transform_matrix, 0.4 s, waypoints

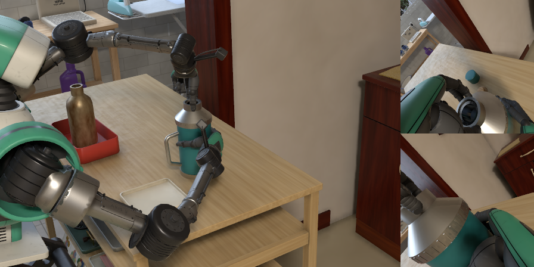R 601 116 114, -16 97 -21, 99 16 1, 96, tips 16 -10 123, 22 106 124, 5 101 127, -11 101 122, -28 99 105. L 600 115 229, 0 0 -100, -47 -88 0, 45, tips 16 -18 124, 24 -78 125, 6 -79 125, -10 -40 60, -21 -40 55. Base. Camera -106 -1211 834, 43 79 -42, 86 -50 -6
right matrix: -0.042 0.987 -0.157 0.601 0.205 0.162 0.965 0.116 0.978 0.008 -0.209 0.114; gripper: 0.096; thumb: 0.016 -0.010 0.123; index: 0.022 0.106 0.124; middle: 0.005 0.101 0.127; ring: -0.011 0.101 0.122; little: -0.028 0.099 0.105
left matrix: 0.884 -0.467 0.000 0.600 -0.467 -0.884 0.001 0.115 -0.001 -0.001 -1.000 0.229; gripper: 0.045; thumb: 0.016 -0.018 0.124; index: 0.024 -0.078 0.125; middle: 0.006 -0.079 0.125; ring: -0.010 -0.040 0.060; little: -0.021 -0.040 0.055
base: 0.000 0.000 0.000

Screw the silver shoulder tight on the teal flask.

right matrix: -0.039 0.987 -0.157 0.601 0.210 0.161 0.964 0.116 0.977 0.005 -0.214 0.112; gripper: 0.084; thumb: 0.012 0.019 0.125; index: 0.021 0.079 0.129; middle: 0.005 0.088 0.127; ring: -0.011 0.094 0.123; little: -0.028 0.100 0.105
left matrix: 0.220 -0.976 -0.006 0.599 -0.976 -0.220 -0.003 0.117 0.002 0.007 -1.000 0.228; gripper: 0.030; thumb: 0.019 -0.057 0.111; index: 0.022 -0.058 0.122; middle: 0.006 -0.059 0.119; ring: -0.010 -0.041 0.058; little: -0.021 -0.041 0.052
